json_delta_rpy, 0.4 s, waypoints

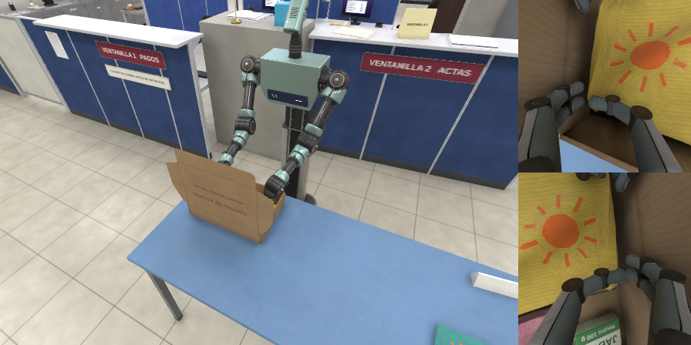R 660 -64 69, 37 38 -85, 93 -7 37, 3, tips 0 18 126, 12 37 147, -12 38 147. L 659 63 68, 38 -30 -88, -92 -6 -38, 9, tips 0 -11 129, 12 -37 147, -12 -37 147. Base. Camera 1354 474 1122, -66 -35 -67, -45 89 -2

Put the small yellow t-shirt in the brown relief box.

{"right": {"position": {"x": -1.0, "y": -0.3, "z": 2.4}, "rotation": {"roll": -0.1, "pitch": -0.3, "yaw": 0.1}, "thumb": {"thumb_x": 0.0, "thumb_y": -0.1, "thumb_z": 0.0}, "index": {"index_x": 0.0, "index_y": -0.2, "index_z": -0.1}, "middle": {"middle_x": 0.0, "middle_y": 0.3, "middle_z": 0.0}}, "left": {"position": {"x": 0.1, "y": -0.1, "z": 1.8}, "rotation": {"roll": 0.0, "pitch": 0.1, "yaw": 0.0}, "thumb": {"thumb_x": 0.0, "thumb_y": 0.7, "thumb_z": 0.6}, "index": {"index_x": 0.0, "index_y": -0.3, "index_z": 0.0}, "middle": {"middle_x": 0.0, "middle_y": -0.4, "middle_z": 0.0}}}
